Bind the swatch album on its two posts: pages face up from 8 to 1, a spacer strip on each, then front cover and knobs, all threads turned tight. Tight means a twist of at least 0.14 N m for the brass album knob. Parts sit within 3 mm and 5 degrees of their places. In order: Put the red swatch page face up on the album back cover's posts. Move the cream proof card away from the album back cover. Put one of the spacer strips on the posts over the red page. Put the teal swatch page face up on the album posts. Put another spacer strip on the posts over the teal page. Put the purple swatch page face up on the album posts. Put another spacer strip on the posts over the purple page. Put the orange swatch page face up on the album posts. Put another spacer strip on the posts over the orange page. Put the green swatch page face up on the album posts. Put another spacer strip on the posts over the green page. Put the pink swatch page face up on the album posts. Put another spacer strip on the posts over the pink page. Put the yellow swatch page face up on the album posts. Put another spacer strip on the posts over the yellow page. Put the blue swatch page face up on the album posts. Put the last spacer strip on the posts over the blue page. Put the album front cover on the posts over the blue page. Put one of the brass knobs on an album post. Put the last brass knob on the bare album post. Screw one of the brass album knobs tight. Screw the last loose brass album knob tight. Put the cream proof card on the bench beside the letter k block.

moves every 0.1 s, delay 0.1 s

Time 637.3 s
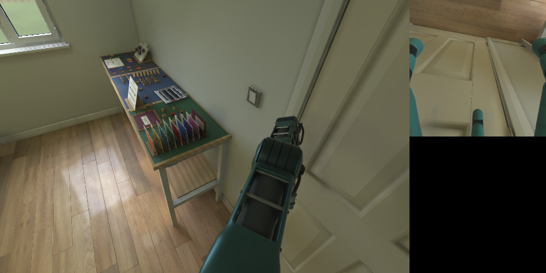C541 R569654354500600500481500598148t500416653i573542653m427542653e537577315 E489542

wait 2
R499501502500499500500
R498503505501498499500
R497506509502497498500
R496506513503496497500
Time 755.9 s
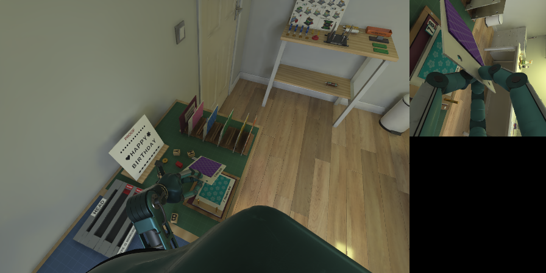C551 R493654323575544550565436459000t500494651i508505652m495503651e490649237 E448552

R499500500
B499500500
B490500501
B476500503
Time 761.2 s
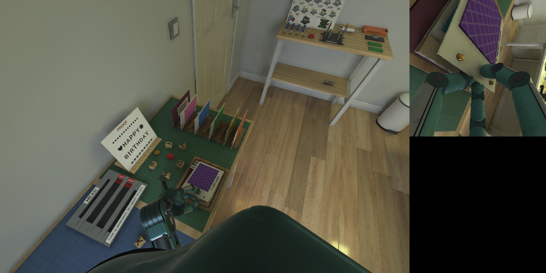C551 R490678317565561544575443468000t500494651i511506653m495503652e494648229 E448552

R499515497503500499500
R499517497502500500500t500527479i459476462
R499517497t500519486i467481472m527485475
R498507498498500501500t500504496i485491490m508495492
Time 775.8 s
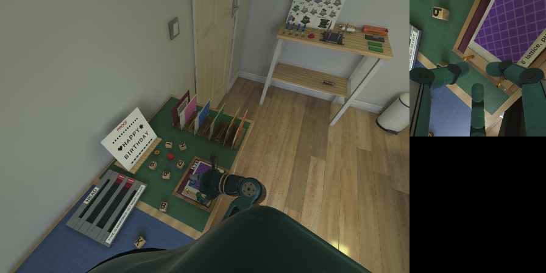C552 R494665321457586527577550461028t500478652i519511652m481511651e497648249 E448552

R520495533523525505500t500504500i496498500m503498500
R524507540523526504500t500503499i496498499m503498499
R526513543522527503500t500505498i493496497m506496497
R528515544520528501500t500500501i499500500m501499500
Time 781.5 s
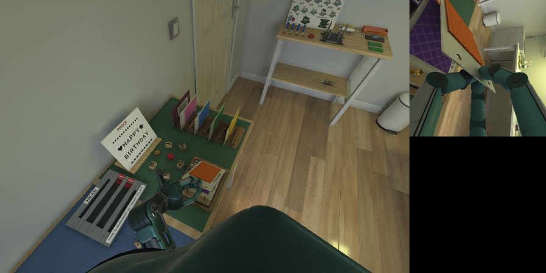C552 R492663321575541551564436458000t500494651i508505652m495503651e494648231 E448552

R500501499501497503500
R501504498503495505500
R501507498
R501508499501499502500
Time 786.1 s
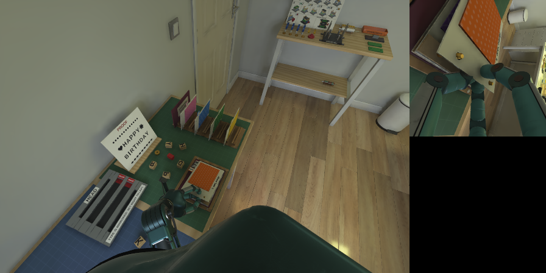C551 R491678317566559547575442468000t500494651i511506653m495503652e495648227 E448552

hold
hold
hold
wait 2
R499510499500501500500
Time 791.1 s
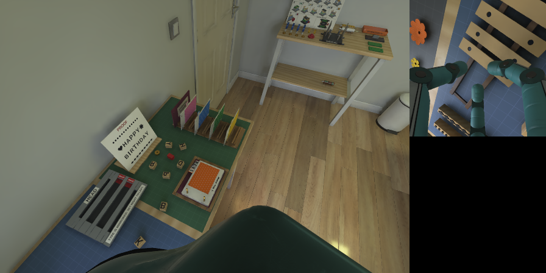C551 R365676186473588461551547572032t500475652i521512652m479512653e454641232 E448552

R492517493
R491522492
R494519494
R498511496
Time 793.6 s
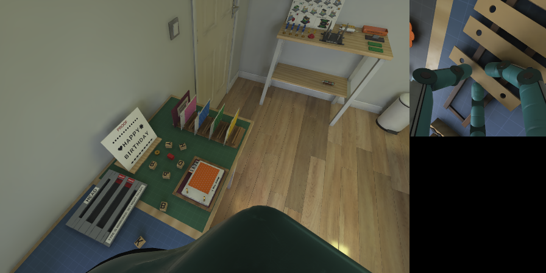C551 R364686182473588462551547572022t500483651i517510652m483510652e453640230 E448552

hold
hold
hold
R500497501
R501492502
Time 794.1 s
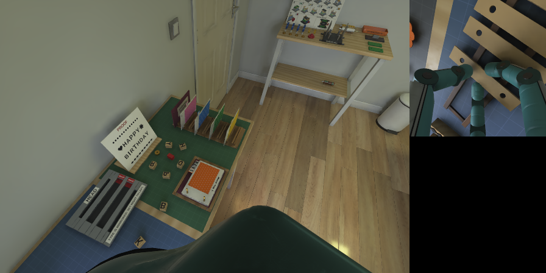C551 R364686182473588462551547572021t500483651i517510652m483510652e453640230 E448552

R504484504
R509478509500501500500
R520476527498505499500
R531479547496509499500
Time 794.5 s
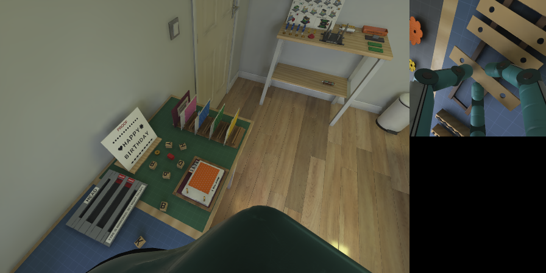C551 R366679185472588462552547571021t500483651i517510652m483510652e455641231 E448552

R539484558495511498500
R541488559496511498500
R541491559498511498500
R541493557499512497500
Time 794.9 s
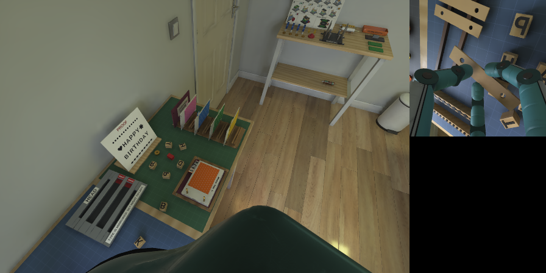C552 R381672208468586461563550559021t500484651i517510652m483510652e472647238 E448552

R542494557499512497500
R543495557499513497500
R544495557500514497500
R544495556501514497500
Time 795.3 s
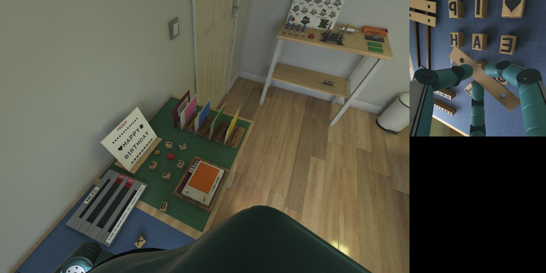C551 R399669233464587465574549546021t500484651i517510652m483510652e489649238 E448552

R545496555502515497500
R546496555502516497500
R547496554502517497500
R547496553502517497500
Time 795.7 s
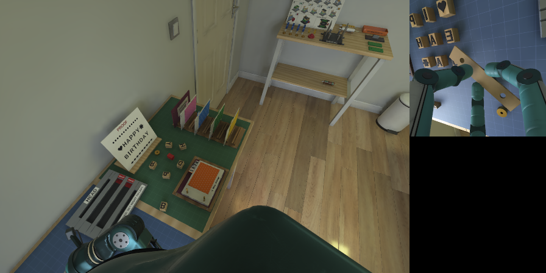C551 R418667256460588475584546529021t500484651i517510652m483510652e497648231 E448552

R548497552503517497500
R550497552503517497500
R551497551503517498500
R552497549504517499500
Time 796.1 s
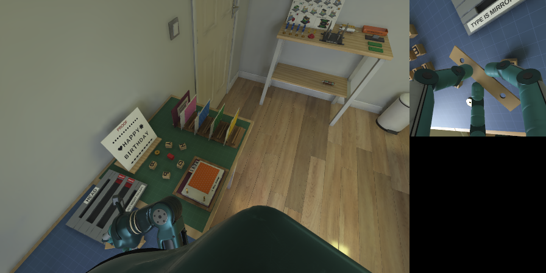C551 R438666278458590488590543508021t500484651i517510652m483510652e493648227 E448552

R554498548504517499500
R556499546503517499500
R557500544503517500500
R559501543503517501500
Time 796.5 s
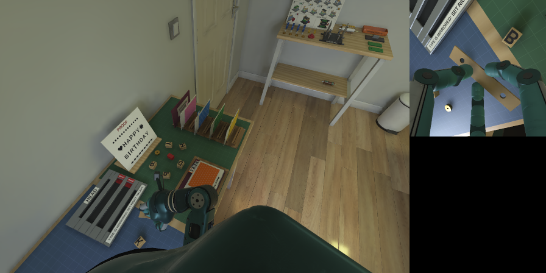C551 R460665298457590502589543488021t500484651i517510652m483510652e489649234 E448552

R559504541503517501500
R558508538503518502500
R544510527502514502500
R527510515502509501500
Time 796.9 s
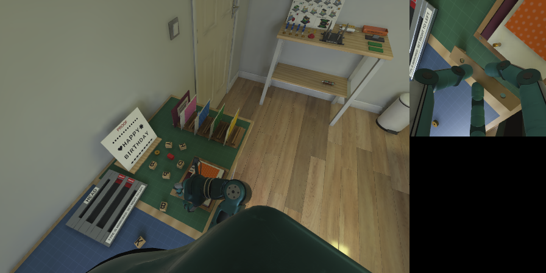C552 R483667314456588516582547468021t500484651i517510652m483510652e493648244 E448552

R511506507501505500500
hold
hold
R500500500
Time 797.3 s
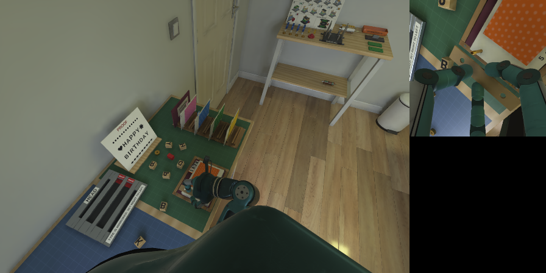C551 R488669317456588519580548464021t500484651i517510652m483510652e495648246 E448552

R501501501
R503505505500499501500
R505508510499498501500
R504507508
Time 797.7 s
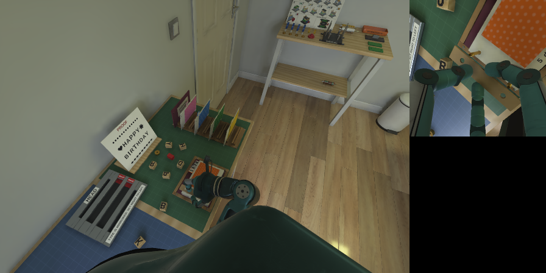C551 R489670318456588519580548464021t500484651i517510652m483510652e495648247 E448552

R502506503
R500505500
R500504499
R500505500
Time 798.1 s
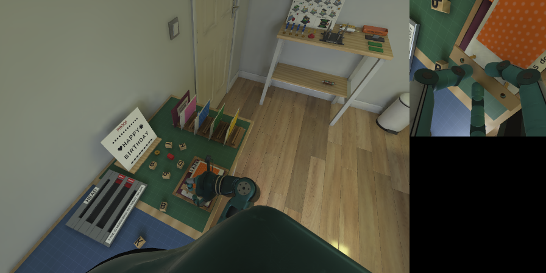C552 R489673319455588518580548465021t500484651i517510652m483510652e496648248 E448552

R500507500
R500506500
hold
R500500500
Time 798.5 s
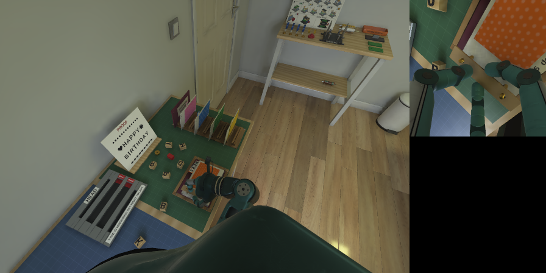C552 R489675319455588518580548465021t500484651i517510652m483510652e496648248 E448552

hold
hold
R500502501499499500500
R499505501498498500500
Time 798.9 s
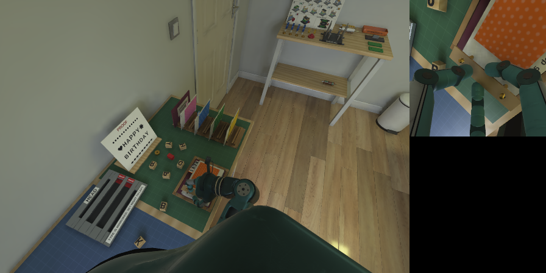C551 R489675319455588518580548465021t500484651i517510652m483510652e496648248 E448552

R499511501
R500515500
R500512500t500498500i497498499m504498498
Rt500495501i501500500m500500499
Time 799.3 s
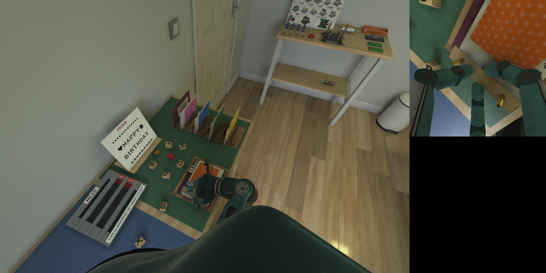C552 R489680319455588515581547465021t500484651i517510652m482510652e496648249 E448552

Rt500494502i503502501m498501500
Rm498501500
Rt500497501m498501501
Rt500497500i503501500m497502500
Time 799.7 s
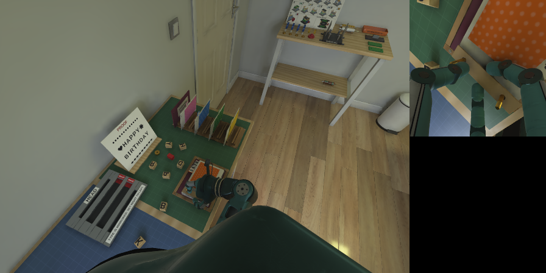C551 R489680320455588516581547465028t500478653i520511652m481511652e496648248 E448552

R501500499t500497500i503502500
R502500499
R503498499i503502500
R504495499
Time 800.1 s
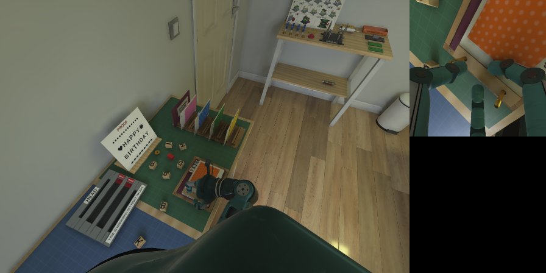C551 R490680319455588516581547466034t500475653i521512652m478513652e496648248 E448552

R505487499i501501500
R505480498t500502500i498499500m502499500
R505477498t500503499i497498499m503498499
R503477501501502500500t500505498i495497498m505497498
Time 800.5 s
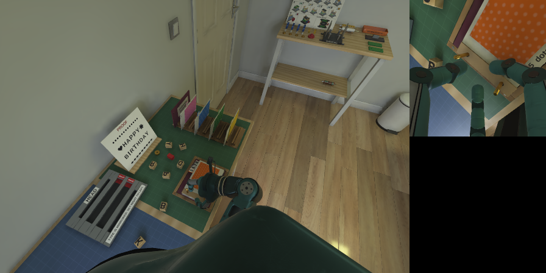C552 R492674319455588516581547465034t500475653i522513652m478512652e497648249 E448552

R501471516506512500500t500504500i497498500m503498500
R499467533513523500500t500503501i498499501m503498501
R500478546516528500500t500502501i498499501
R502494554517528500500t500502500i497498500
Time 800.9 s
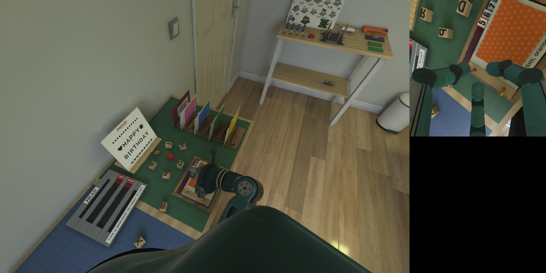C552 R492662328461585535572552455025t500480652i519511652m482510652e496648249 E448552

R503505556516527499500t500503499i497498499m503498499
R504510554515526498500t500505498i495497498m506497497
R505511550514525497500t500501500i499500500m501499499
R505512547514524496500t500502499i497498499m504498498
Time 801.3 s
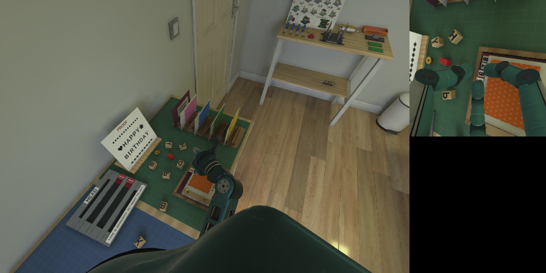C552 R494663352481575564553562443016t500484651i515509651m486508651e493648245 E448552

R505511544514523496500t500498501i501501501m497502501
R504511542513522496500t500498501m498501502
R504510537511521496500
R503509533510520497500
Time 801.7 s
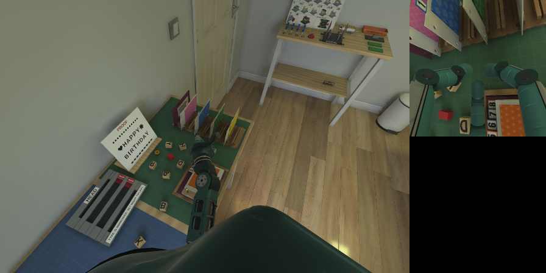C551 R497667371507562578537571441019t500482652i515509652m485509652e491648249 E448552

R503507528509518497500
R502506523507517497500
R501504516505513497500
R501503510503508498500
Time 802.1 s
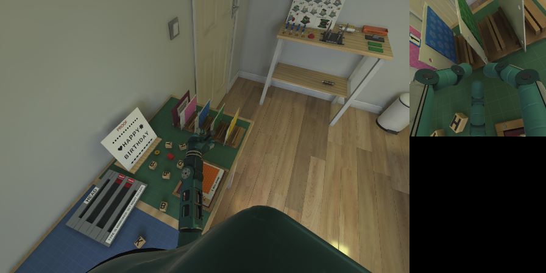C552 R498669382530552580525577441019t500482652i516509652m484509653e489646258 E448552

hold
R501500501500501500500
hold
R500500500
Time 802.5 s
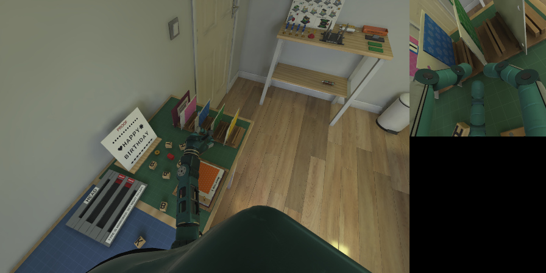C552 R499670384534550580523578441019t500482652i516509652m484509653e488645262 E448552

R501502502
R506507511501500501500
R512513520502500502500
R512515523
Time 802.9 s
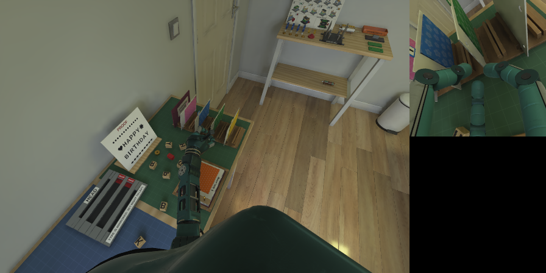C551 R501671387534550580522578442019t500482652i516509652m484509653e488645264 E448552

R509513520t500502500m502499500
R505508514t500505500i497498501m505497500
R503505508
R502502503t500505500i496498500m505497499
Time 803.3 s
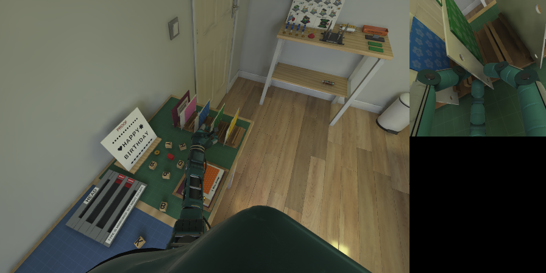C552 R504676394533549580522579443015t500485653i515509653m487508653e489641274 E448552

Rt500505500i495497500m505497500
Rt500505500i495497500m505497500
Rt500505500m505497500
Rt500500499i495497499m505497499
